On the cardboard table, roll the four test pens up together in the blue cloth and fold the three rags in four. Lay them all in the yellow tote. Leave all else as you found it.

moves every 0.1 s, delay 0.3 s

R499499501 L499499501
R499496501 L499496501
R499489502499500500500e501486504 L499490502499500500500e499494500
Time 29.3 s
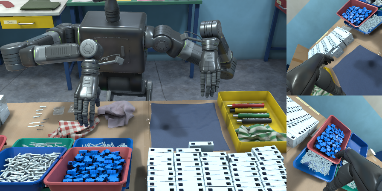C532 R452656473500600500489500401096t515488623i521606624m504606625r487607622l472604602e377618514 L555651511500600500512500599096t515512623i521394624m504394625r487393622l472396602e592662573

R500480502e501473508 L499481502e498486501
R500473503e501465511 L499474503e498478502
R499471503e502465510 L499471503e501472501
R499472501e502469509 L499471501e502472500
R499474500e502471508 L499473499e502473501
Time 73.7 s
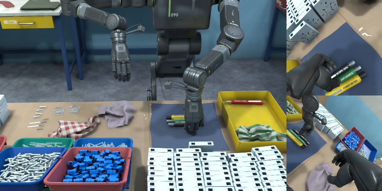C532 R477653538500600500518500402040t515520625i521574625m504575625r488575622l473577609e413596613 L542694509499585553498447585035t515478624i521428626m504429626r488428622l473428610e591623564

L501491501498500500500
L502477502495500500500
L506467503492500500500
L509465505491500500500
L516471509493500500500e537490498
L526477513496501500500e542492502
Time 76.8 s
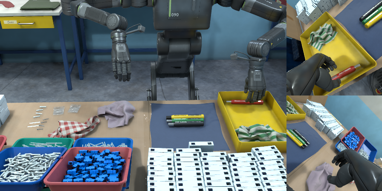C532 R478653538500600500518500402040t515520625i521574625m504575625r488575622l473577609e413596613 L615686547499593537499463593034t515477624i521428626m504429626r488428622l472426610e673616604

L499499499
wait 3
L500501501t500498500i500503500m500502500r500505500l500505500
L500503503t500494499i500505499m500503499
L500504504t500498500r500502500l500501500
L501504504500501500500t500498499i500503499r500501500l500501500
L501505503t500502500i500499500
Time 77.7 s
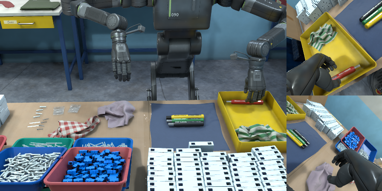C532 R478653538500600500518500402040t515520625i521574625m504575625r488575622l473577609e413596613 L615686547499593537499463593030t515475624i521431626m504430626r488432622l472430610e672616604

L500505502t500499500i500500501
L500505502t500492499i500503500m500502500
L500505502t501486497i500507498m500503499
L501505502t500501501i500501500m500501501
L500505501i500498501m500500501
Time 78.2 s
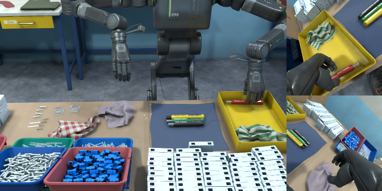C532 R478653538500600500518500402040t515520625i521574625m504575625r488575622l473577609e413596613 L615689548499593537499463593027t515474624i521433626m504432625r488433622l472431610e673617604

L500505501t499507502
L500505500
L500505500i500499500
L500506500
L500506501
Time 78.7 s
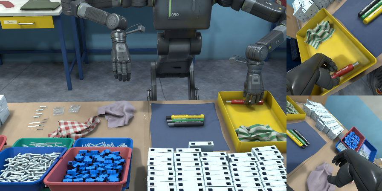C532 R478653538500600500518500402040t515520625i521574625m504575625r488575622l473577609e413596613 L615692549499593537499463593024t515472625i521434626m504433626r488433622l472431610e672618605

L500504501
L500502501
hold
hold
L500499500
